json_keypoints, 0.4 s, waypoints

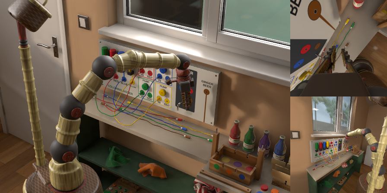R 721 -45 187, 20 2 -98, -53 -84 -13, 20. Base. Camera -512 -1530 1346, 47 73 -50, 84 -54 0
{"arm": {"points": [696.9, -47.4, 304.9, 731.8, -28.3, 189.9, 710.5, -61.9, 184.9]}, "base": [0.0, 0.0, 0.000]}

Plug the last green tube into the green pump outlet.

{"arm": {"points": [767.3, -166.4, 242.9, 795.6, -154.5, 125.2, 763.1, -177.7, 121.9]}, "base": [0.2, 0.1, 0.000]}
